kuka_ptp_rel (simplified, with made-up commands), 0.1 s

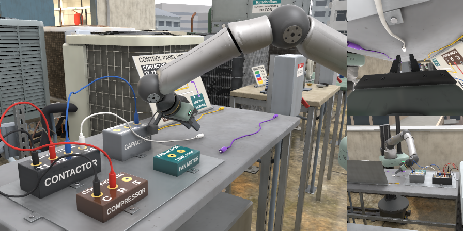R joints -15 60 -26 66 -17 90 -48, 583 -110 49, -53 -58 -62, 74 -67 0, 23. Torso joints 498. Base. Camera 641 851 328, 0 -97 -25, -100 0 1

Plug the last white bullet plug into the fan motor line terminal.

PTP_REL {A1 0.21, A2 0.35, A3 -0.01, A4 1.29, A5 -0.03, A6 -1.37, A7 0.58}
